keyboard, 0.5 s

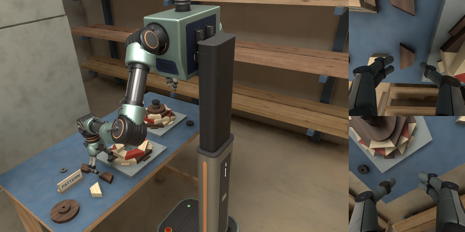R -49 700 1595, -1 100 0, -40 0 92, 48, tips 0 -33 146, 12 32 147, -12 32 147. L -372 818 970, 14 99 -10, 60 0 80, 54, tips 0 36 146, 12 -35 147, -12 -35 146. Base. Camera 883, -3 50 87, 100 6 0

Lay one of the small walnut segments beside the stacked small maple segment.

L> f40 w1 x12 thumb 0 -8 0 index 0 7 0 middle 0 7 0
